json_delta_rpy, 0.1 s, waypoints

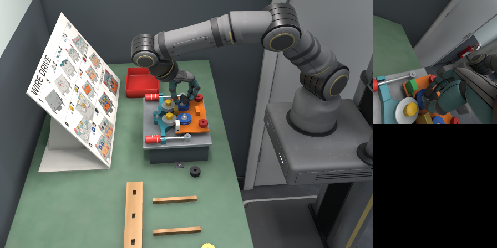R 448 -16 942, -1 0 -100, -91 -41 0, 28, tips 13 23 104, 21 63 106, 6 63 106. Base. Camera 507 832 1583, -6 -75 -66, -100 8 0

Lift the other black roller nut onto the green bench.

{"arm": {"rotation": {"roll": 0.0, "pitch": -0.3, "yaw": 41.1}, "grip": 0.28, "thumb": {"thumb_x": 0.0, "thumb_y": 3.8, "thumb_z": 0.0}, "index": {"index_x": -0.7, "index_y": -1.1, "index_z": -0.1}, "middle": {"middle_x": 0.0, "middle_y": -1.7, "middle_z": -0.4}}, "base": {"forward": -0.6, "left": 0.2, "turn_left": 0.0}}
